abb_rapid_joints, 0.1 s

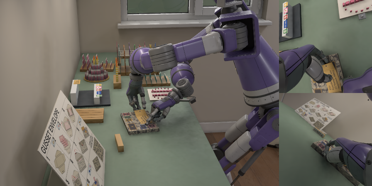R joints 79 8 -108 100 -15 -57 86, 377 201 -2, 28 29 -92, 66 63 40, 0, tips 33 78 94, 29 110 121, 5 40 64, -10 38 59. L joints 107 38 -102 98 74 -73 20, 458 153 52, -38 45 -81, -62 53 58, 39, tips 15 -20 124, 24 -74 125, 6 -74 126, -10 -40 66. Torso joints 414. Base. Camera 132 1612 730, 21 -90 -37, -98 -22 -1
T_ROB_R: MoveAbsJ [79.0,7.7,-107.9,99.8,-15.0,-56.8,86.2], vmax, fine, tool0;
T_ROB_R: g_MoveTo 0.0;
T_ROB_R: Set_thumb [33.0,78.4,94.2];
T_ROB_R: Set_index [28.8,109.8,121.3];
T_ROB_R: Set_middle [5.2,39.7,64.3];
T_ROB_R: Set_ring [-9.7,38.0,59.0];
T_ROB_L: MoveAbsJ [107.1,37.9,-102.3,97.8,74.1,-73.0,20.2], vmax, fine, tool0;
T_ROB_L: g_MoveTo 39.4;
T_ROB_L: Set_thumb [14.7,-19.5,124.5];
T_ROB_L: Set_index [24.1,-74.1,125.4];
T_ROB_L: Set_middle [6.3,-73.8,125.6];
T_ROB_L: Set_ring [-9.7,-39.9,65.8];
Set_torso [413.8];
Set_base [0.0,0.0,0.0];

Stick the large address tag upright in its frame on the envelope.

T_ROB_R: MoveAbsJ [79.5,6.9,-108.4,98.0,-10.9,-57.2,84.8], vmax, fine, tool0;
T_ROB_R: Set_thumb [33.0,78.4,95.0];
T_ROB_R: Set_index [22.8,79.7,126.2];
T_ROB_R: Set_middle [5.2,39.7,64.2];
T_ROB_R: Set_ring [-9.7,38.0,59.1];
T_ROB_L: MoveAbsJ [107.4,37.1,-102.9,98.0,73.6,-73.5,14.7], vmax, fine, tool0;
T_ROB_L: g_MoveTo 39.7;
T_ROB_L: Set_thumb [15.5,-19.9,124.5];
T_ROB_L: Set_index [24.2,-74.1,125.4];
T_ROB_L: Set_middle [6.3,-74.7,125.5];
T_ROB_L: Set_ring [-9.8,-40.6,65.6];
